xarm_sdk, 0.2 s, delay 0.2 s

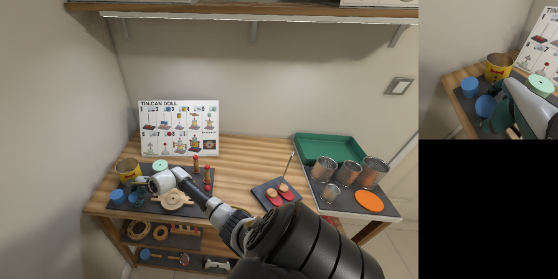R 570 -227 820, 22 45 -86, 90 -43 0, 50, tips 15 12 125, 24 76 126, 7 78 126, -10 40 66, -22 39 59. Base. Head -51 39. Camera 51 -71 1510, 48 -60 -64, -78 -63 1
arm.set_servo_cartesian([569.6, -227.1, 820.1, 179.8, -30.1, 64.7])
arm.set_gripper_position(442)
arm.move_thumb(15.1, 11.8, 124.6)
arm.move_index(23.8, 75.5, 125.7)
arm.move_middle(6.6, 77.9, 125.6)
arm.move_ring(-10.0, 40.1, 66.1)
arm.move_little(-21.6, 38.9, 59.5)
base.move(0.0, 0.0, 0.0)
head.move(-51.0, 39.1)

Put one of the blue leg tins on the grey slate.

arm.set_servo_cartesian([569.7, -227.2, 820.3, 179.8, -30.2, 64.7])
arm.set_gripper_position(274)
arm.move_thumb(17.0, 44.0, 117.6)
arm.move_index(22.8, 63.0, 122.8)
arm.move_middle(5.7, 62.3, 121.5)
arm.move_ring(-9.9, 40.0, 62.1)
arm.move_little(-20.6, 38.9, 56.5)
